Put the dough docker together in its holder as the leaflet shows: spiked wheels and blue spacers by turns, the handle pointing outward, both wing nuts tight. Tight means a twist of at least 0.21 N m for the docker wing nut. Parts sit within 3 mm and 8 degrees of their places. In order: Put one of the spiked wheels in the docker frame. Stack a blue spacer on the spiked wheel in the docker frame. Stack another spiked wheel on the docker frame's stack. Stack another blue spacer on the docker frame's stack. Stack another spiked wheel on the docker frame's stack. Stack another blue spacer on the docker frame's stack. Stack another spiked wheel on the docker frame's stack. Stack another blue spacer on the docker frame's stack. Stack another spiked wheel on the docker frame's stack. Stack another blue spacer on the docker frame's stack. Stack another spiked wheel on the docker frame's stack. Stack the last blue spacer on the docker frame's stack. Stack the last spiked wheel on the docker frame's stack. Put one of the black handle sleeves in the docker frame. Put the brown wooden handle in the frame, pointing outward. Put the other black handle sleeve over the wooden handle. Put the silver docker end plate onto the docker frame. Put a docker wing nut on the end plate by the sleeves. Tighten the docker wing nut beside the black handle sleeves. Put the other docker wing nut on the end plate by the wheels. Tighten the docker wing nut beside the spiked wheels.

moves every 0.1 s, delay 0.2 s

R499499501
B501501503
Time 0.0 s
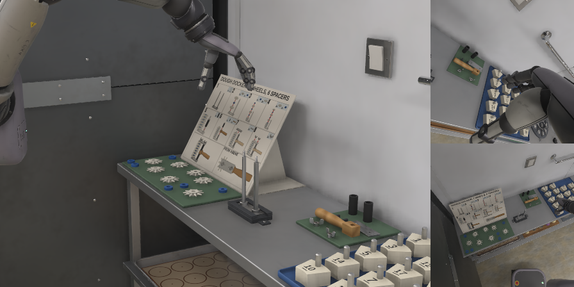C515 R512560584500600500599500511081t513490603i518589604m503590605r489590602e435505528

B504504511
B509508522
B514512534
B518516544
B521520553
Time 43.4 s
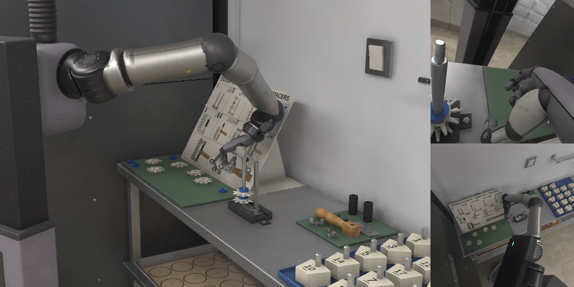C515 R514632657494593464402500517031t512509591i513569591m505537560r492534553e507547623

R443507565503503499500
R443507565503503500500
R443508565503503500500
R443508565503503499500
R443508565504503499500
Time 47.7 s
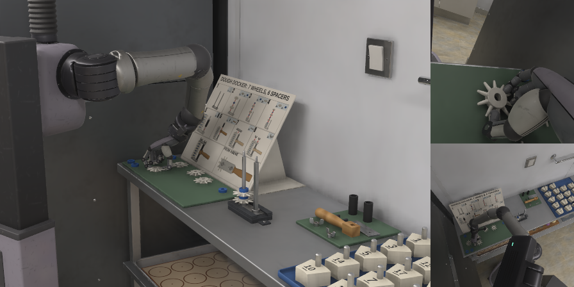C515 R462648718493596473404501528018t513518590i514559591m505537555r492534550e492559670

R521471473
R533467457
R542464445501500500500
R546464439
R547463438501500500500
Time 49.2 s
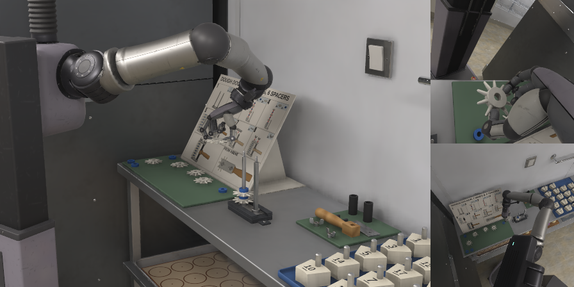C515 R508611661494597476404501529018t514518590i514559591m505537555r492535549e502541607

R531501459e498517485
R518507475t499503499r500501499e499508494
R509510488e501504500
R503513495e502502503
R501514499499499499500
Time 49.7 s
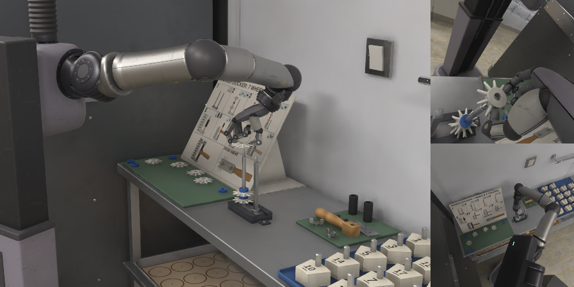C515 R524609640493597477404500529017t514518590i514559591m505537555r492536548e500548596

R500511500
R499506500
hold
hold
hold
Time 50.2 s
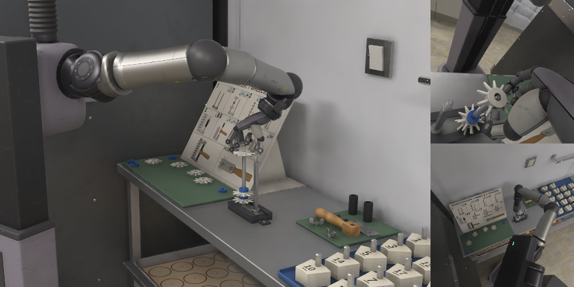C515 R525614640494597476404501529017t514518590i514559591m505537555r492536548e501549597

R500500501501500500500
R500502501
R500507501501500501500
R499513501
R499526501
R499538500
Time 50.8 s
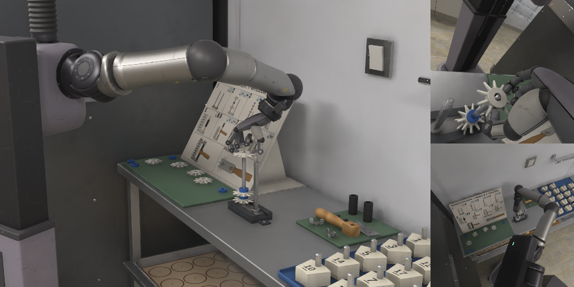C515 R525615640494597477404501528017t514518590i514559591m505537555r492536548e501549598

R499544500
R499543500
R499534500
R499523501
R499512500
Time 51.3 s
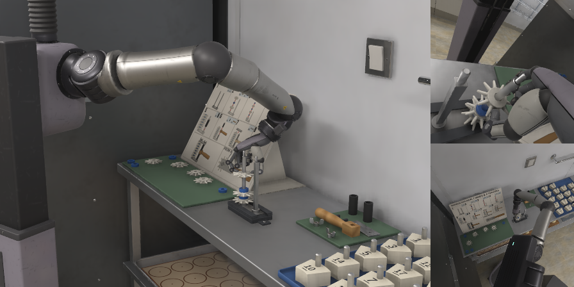C515 R525629640493597477404500528017t514518590i514559591m505537555r492536548e504551604

R499505501
hold
hold
R499499500
hold
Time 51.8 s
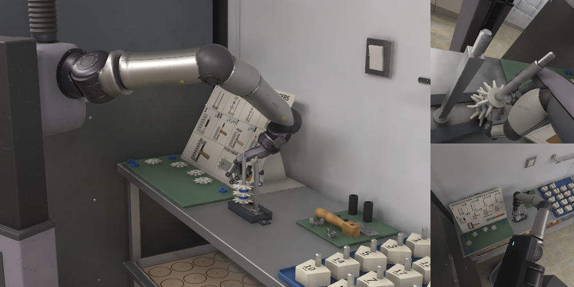C515 R525635640493597477404500528017t514518590i514559591m505537555r492536548e505552607

Rt500501499i500497499
R499498500t501500500i500499500
Rt500498500i500501500
R499497500t499497500i500503500
R500493502t499496500i500504499
R501486507i500503500
R500482518499505500500t500497500i500502500
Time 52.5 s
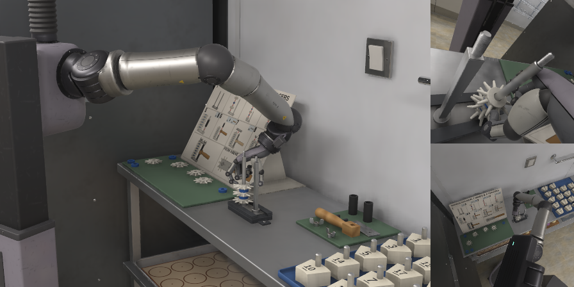C515 R525635640493597477404500528020t514517591i514561592m505537555r492536548e505552606

R496484533498513501500t500499500i500501500m500500502r500499502
R488494545496525502500i499501500m500499505r500499504
R478508553494537504500t500501500m500500505r500499505
R471520554494546506500m500500505r500499505
R468525551494551507500r500499504
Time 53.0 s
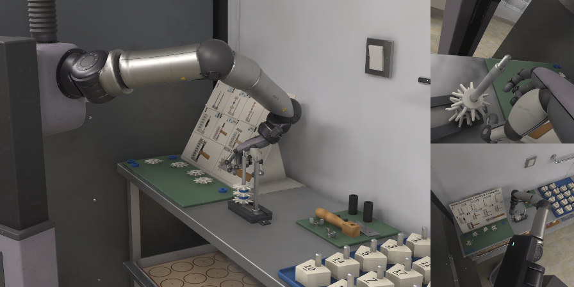C515 R524630648490597476408500540025t513513591i514564591m505537557r492535549e505549610

R472527542496545506500m500500502
R480527529497530505500
R488522517499516502500m500500501
R494514508
hold
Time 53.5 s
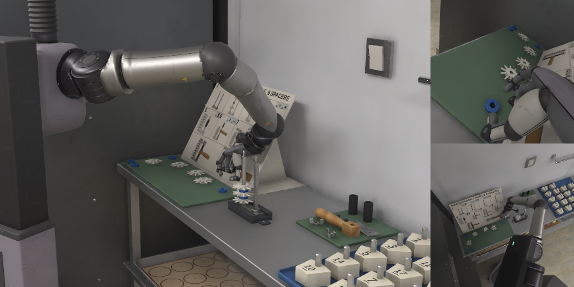C515 R512639667468593481447499585024t513514591i513565591m505537562r492534555e506552613

R498501501501501500500
hold
R499500500
hold
Rt500501500
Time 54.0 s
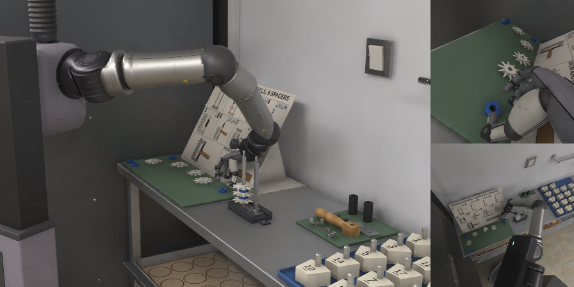C515 R511643670467593483452499588024t513514591i513565591m505537562r492534555e507554614

R498504498t500503499i500497499m500500499
R498508497t500502500i500498500m499500500
R498513497t500502500i500498500m500500499
R498514498m500500501
Ri500498500m501500500
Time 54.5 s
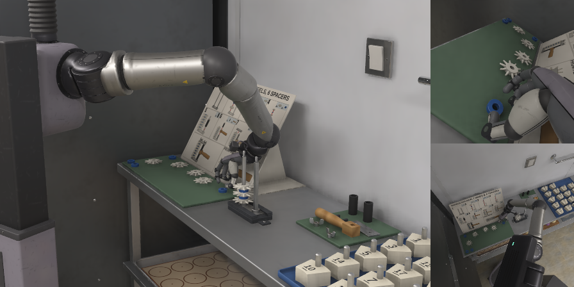C515 R511645669467593483452498588021t513516590i514563591m505537562r492534555e507554614

R499505500i500501500
Rt500499500i500501500
R499500500
hold
hold
Rt501505500i501495500
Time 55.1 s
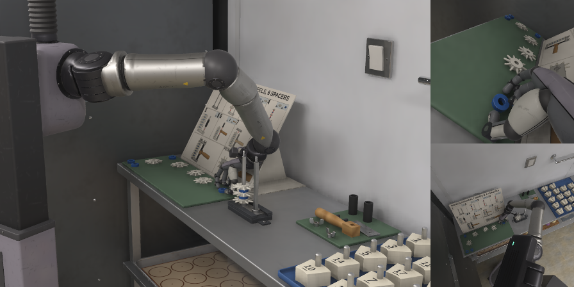C515 R510648669467593483452498588021t513516590i514563591m506537562r492534555e507556615

hold
hold
Ri500495500
Rt500501500i500495500
Rt500502500
Rt500501500i500499500
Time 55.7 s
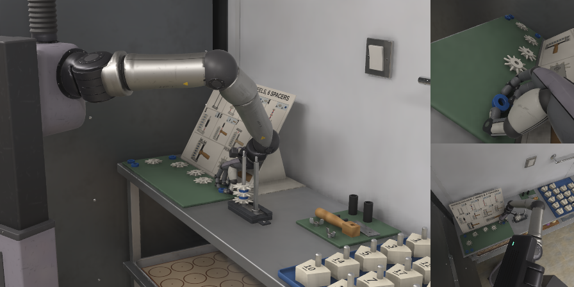C515 R510648669467593483452499588013t514521590i514556591m506537562r492534555e507556615

Rt500501499i500498499
Rt500502498i501497498m500500497r500500498
hold
Rt500504499i501495499r500500497
Rm500500497
Rr500500498
Rm500500497r500500498
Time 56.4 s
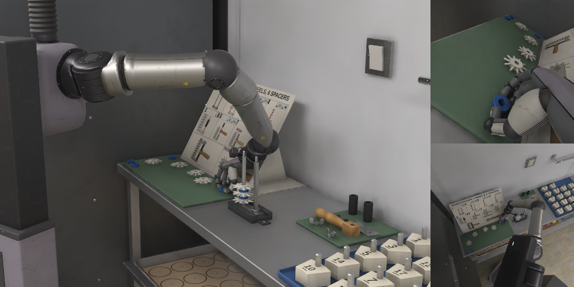C515 R510648669467593483452498588011t514522590i515555591m506537559r492534553e507556615

Rm500500497r500500498
Rr500500498
R499497500
R500487498500498500500m500501498r500501498
R502472494500496500500
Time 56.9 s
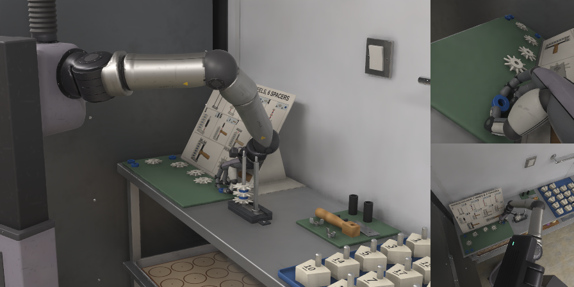C515 R510648669467593483452498588010t514523591i515554592m506537555r492534550e507556615

R506452484500491500500
R510436473500486500500e489481466
R513426465500482500500i501494497r499501499e487483463
R514423461499480500500e486487465
R517429454499477500500e487490471
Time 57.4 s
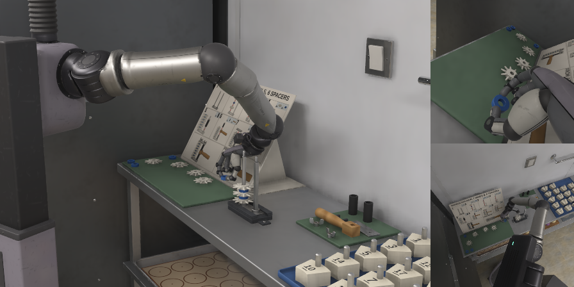C515 R512638666468593482447498585011t514523590i515555592m506538553r492535548e505551609

R519440448498476501500e490496478
R519461448499478501500e493499485
R517482454499482501500e497502492
R511499469499488501500e499503497
R506508483
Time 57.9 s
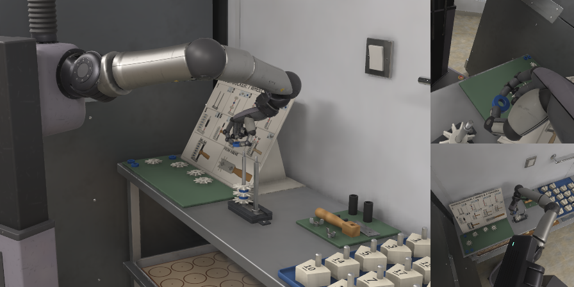C515 R520609646476593473423498563011t514523590i515554592m506538553r491536547e500548596

R502514493
R500516498
R499512500
hold
hold
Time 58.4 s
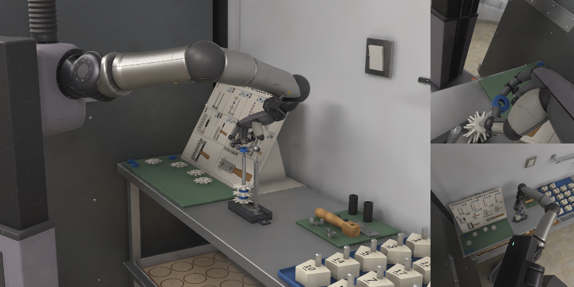C515 R523611637478593470417498555011t514523591i515554592m506538553r491536547e501549596

hold
hold
R499501500496500501500
R499504500494500502500
R499512501494500502500
R499521501
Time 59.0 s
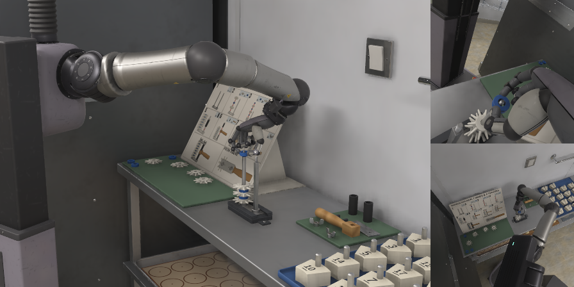C515 R523613637478592469416498555011t514523591i515554592m506538553r491536547e501549597

R499536501
R499546500
R499543500
R499532500
R499518500
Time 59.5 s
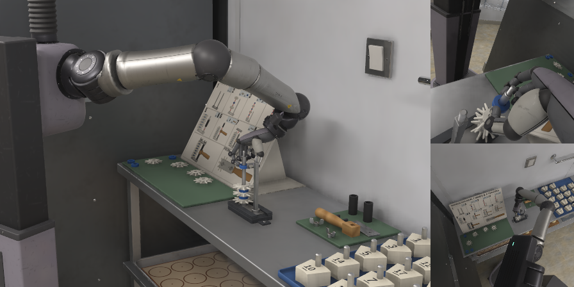C515 R523624637476590464416499555011t514523591i515554592m506538553r491536547e504550604

hold
hold
hold
hold
Rt500502499i500497499
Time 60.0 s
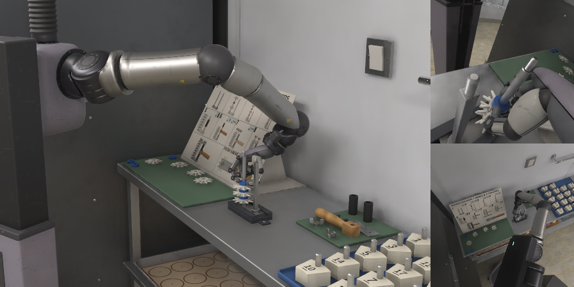C515 R523632637476590464416499555011t514523590i515554592m506538553r491536547e505552608

R499498500t500499500i500499500
R499497501t500498500i500502500
R500495502t500497501i500503500
R503489507t500496501i500504500
R504482516t499492501i499508500m500499502r500499502
R494483534501502499500t498490500i498512500m500500505r500499504
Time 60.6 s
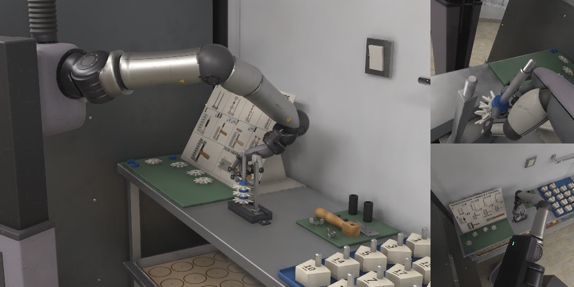C515 R523631637476590464416499555014t514520591i515557592m506538553r491536547e505552608

R480489552501503499500t498492500m500500505r501498505
R465498565502505498500t499495499m500500505r501499505
R455505570502506498500m499500504r500499504
R450508571503507497500m499499504r500500503
R448509571503507497500
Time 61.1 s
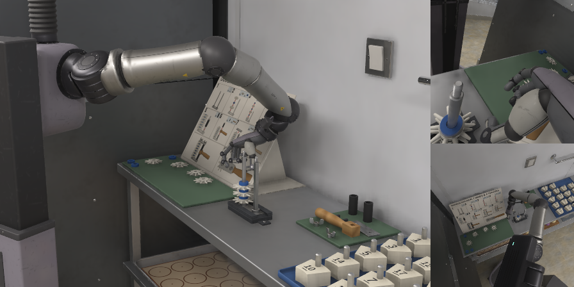C515 R518627655476591466418500558031t512510591i513569592m506537559r492534553e506548614

R447509571503507498500
R447510572503507498500
R446510572504507498500
R447510572504507497500
R447510571504507497500
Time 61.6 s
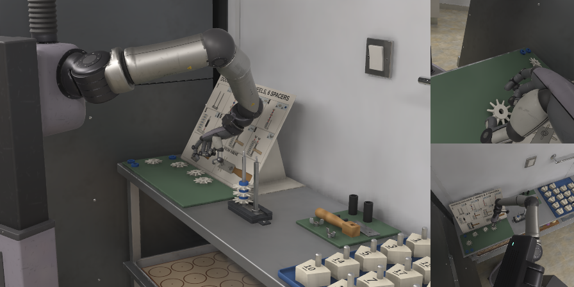C515 R497631684477593471424501565031t513509591i513569592m505536562r492534555e506545628

R447510572503507497500
R446510572503507497500
R446510572503507497500
R447510571503507497500
R450511568503507497500
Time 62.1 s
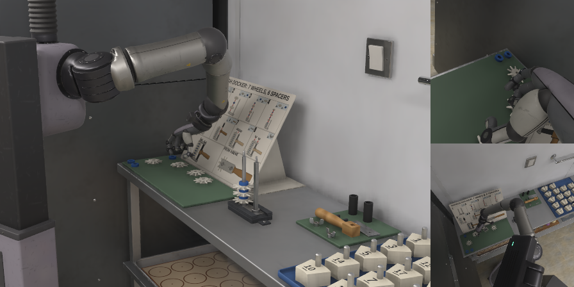C515 R476636714478595476430502572031t513509591i513569592m505536562r492534555e502547650

R459515554503505498500
R471519537503504499500
R484515520502502499500
hold
hold
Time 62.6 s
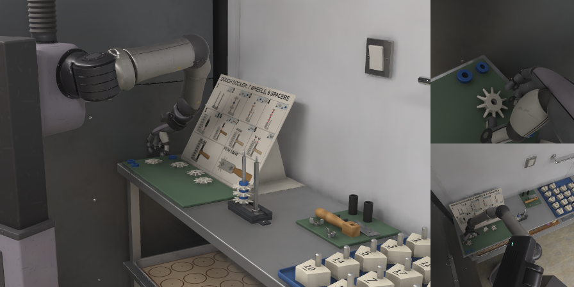C515 R459642736479596481436502577031t513509591i513569592m505536562r492534555e491553671

hold
hold
R501504501500502500500
R503509502500503500500
R503513502
R501514502
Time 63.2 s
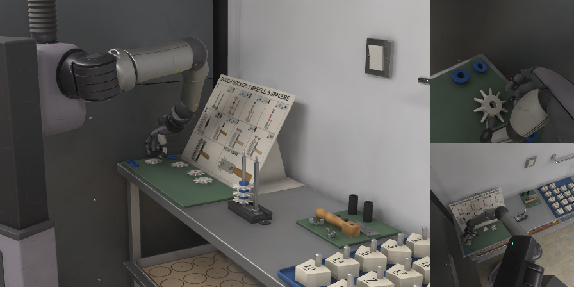C515 R458643738480596481436501577031t513509591i513569592m505536562r492534555e489555673

R499510500
R499505500
hold
hold
Rt500503500i500497500
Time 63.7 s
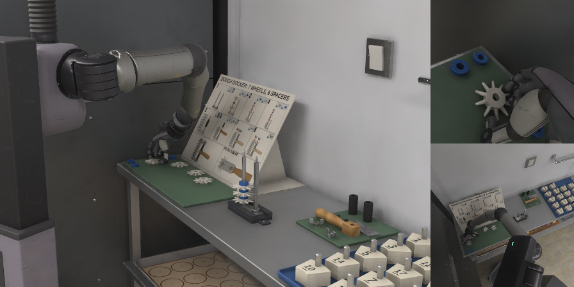C515 R459648739479596482438501578031t513509591i513569592m505536562r492534555e489559673

Rt501505500i501496500
Ri501495500
Rt501505500i501495500
Ri500495500
Rt500503500i500495500
Ri500495500
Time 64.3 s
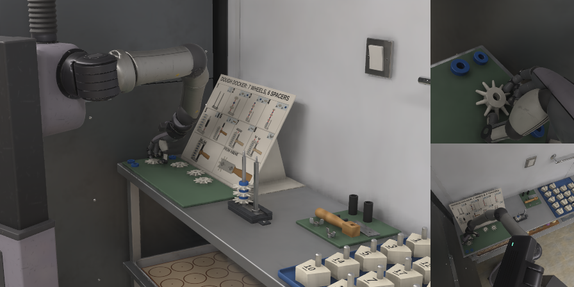C515 R459648738479596482438501578024t513514591i514564591m505536562r492534555e489559673

Rt499499499i500499499
Rt500501499i501497499m501500498r500500498
Rt500502499i500498499m501500497
Rt501504500i501497500r500500497
Ri500498500m500500497
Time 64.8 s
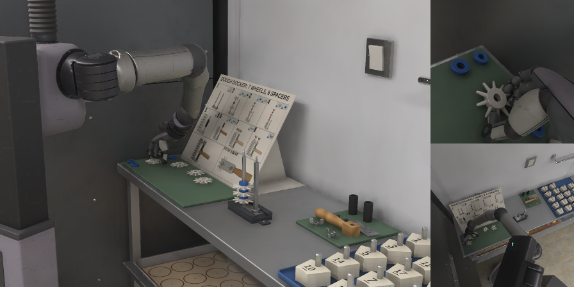C515 R459648738479596482438501578021t513515590i514560591m505536562r492534555e489559673

Ri500497500r500500498
Rm500500498r500501498
Ri500496499
hold
hold
R502490495
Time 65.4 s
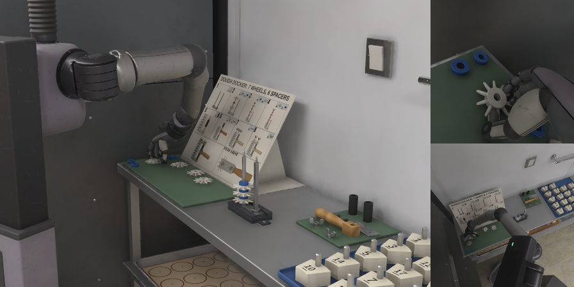C515 R459648738479596482438501578019t514517591i514560592m506536558r492534551e489559673

R508480487
R520472469500498500500
R531469451500497500500
R539469438500496500500t500503499
R543468433500496500500t500504499i501496499m500501499
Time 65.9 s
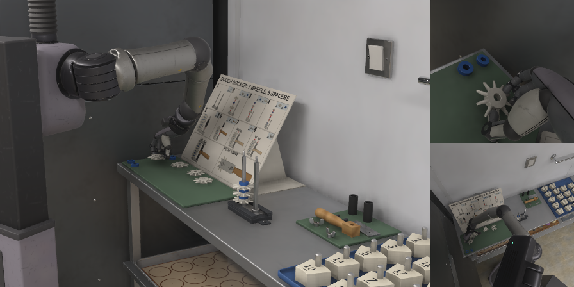C515 R463642733480596482437501578019t514517591i514560592m506536557r492535550e492554669

R544468431500496500500i501495499r500500499
R544468430500496500500t500504499m500501498
R543468430500496500500r500501498
R543468430500496500500
R543469431499496500500t500504499i501495498m500500499
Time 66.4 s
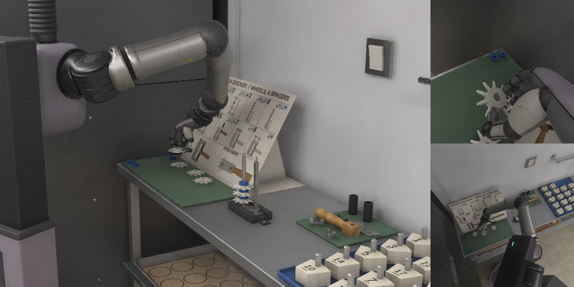C515 R482629706481596482434501575018t514517591i514559592m506537556r492535550e503542644

R544469431499495500500
R544469431499495500500e493504432
R544469430499496500500e490509435
R544470429499496500500
R545472429499496500500
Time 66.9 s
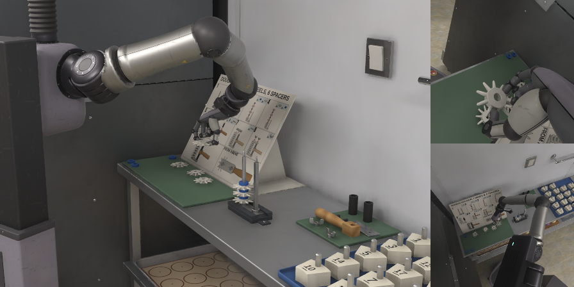C515 R500617677482597482429500571018t514518591i515559591m506537555r492536548e503538615

R545479430499495501500e487505466
R544486431499495501500e489490485
R537494441e493480501
R529499454499497500500e496480509
R518504472e500486512
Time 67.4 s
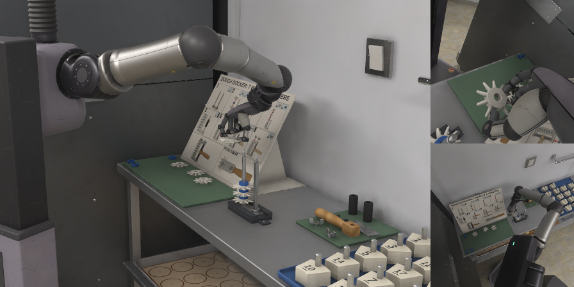C515 R519608649482597481426499567018t514518591i515559591m506537555r492536548e498541595

R510509485499499499500e503494511
R504513494e504498509
R501515498499500499500e504501508
R499511500
hold
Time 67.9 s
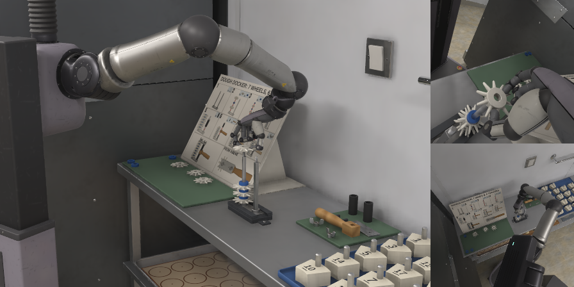C515 R525610640483597480424500565018t514518591i515559591m506537555r492536548e498536599

hold
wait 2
R499503500
R499508501e503500506
R499518501e505503510
R499527501
